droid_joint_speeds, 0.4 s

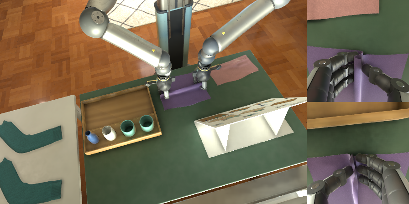R joints 76 38 -124 103 -51 -18 -27, 401 -219 15, -2 -1 -100, -100 3 2, 5, tips 0 -17 140, 23 5 143, 0 5 143, -23 7 143. L joints 72 4 -117 84 -60 -15 -12, 411 -17 15, -1 0 -100, 100 -5 -1, 4, tips 0 16 140, 23 -7 143, 0 -6 143, -23 -6 143. Torso joints 833. Base. Camera 965 -344 933, -50 5 -87, 26 96 -9

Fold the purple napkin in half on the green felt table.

[0.00, 0.00, 0.00, 0.00, 0.00, 0.00, 0.00, 1.00, 0.000, -0.012, 0.008, 0.000, -0.005, 0.005, 0.000, -0.003, 0.005, 0.000, -0.004, 0.004, 0.00, 0.00, 0.00, 0.00, 0.00, 0.00, 0.00, 0.91, 0.000, -0.007, 0.001, 0.000, 0.002, 0.001, 0.000, 0.002, 0.002, 0.000, 0.003, 0.002, 0.000, 0.000, 0.000, 0.000]
